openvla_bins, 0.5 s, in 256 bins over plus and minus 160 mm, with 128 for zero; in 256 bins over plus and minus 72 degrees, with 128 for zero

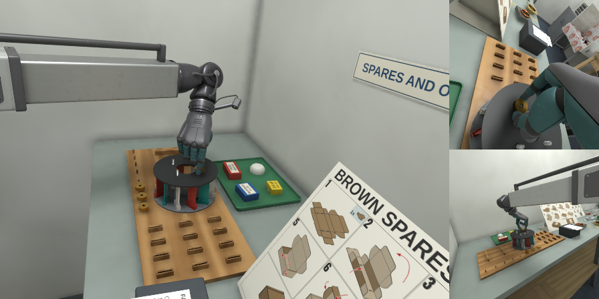R -63 44 760, -9 90 44, -12 42 -90, 4, tips 14 30 122, 16 65 123, 7 32 71, -8 28 65, -16 30 56. Base. Camera 1335, 9 -90 -43

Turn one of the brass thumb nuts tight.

128 128 128 135 64 97 13 126 118 131 127 137 130 128 128 129 128 128 129 128 128 128 128 128 128
